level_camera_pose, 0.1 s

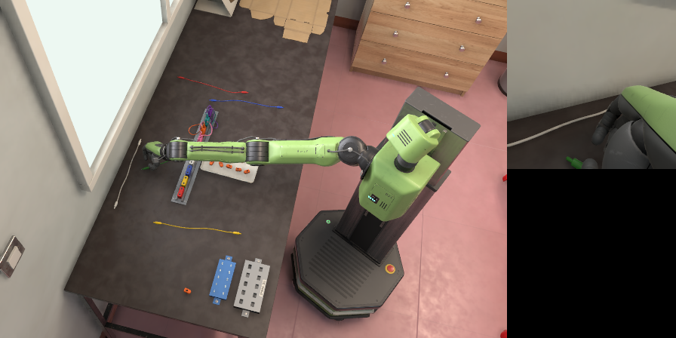R -290 1641 1044, -34 92 -17, -51 -3 86, 9, tips 17 30 107, 18 65 108, 7 43 74, -10 40 66. Base. Camera 1669, 6 84 53, 100 -7 0
R428910511466592483449497586009t500500500i500500500m500500500r500500500 B500500500

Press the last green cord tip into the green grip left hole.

R426913510463590479451500587010t499500500
